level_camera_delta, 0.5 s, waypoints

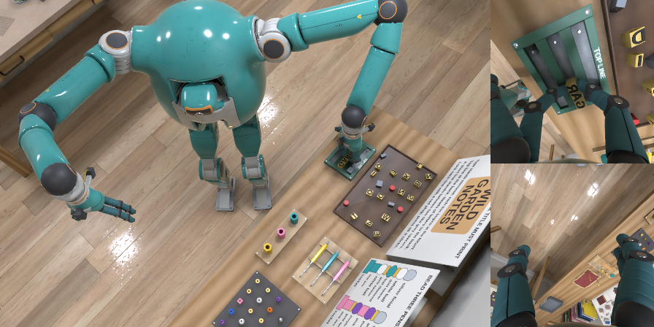R -500 1022 383, 0 100 0, 100 0 0, 126, tips 0 -75 146, 12 74 147, -12 74 147. L 195 1325 679, 3 100 -2, 41 -3 -91, 57, tips 0 16 146, 12 -103 128, -12 -13 148. Base. Camera 1361, -11 89 45, 99 12 0

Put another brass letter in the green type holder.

R500500500 L500500500500500500510t500509499i500500501m500494500 B500500500
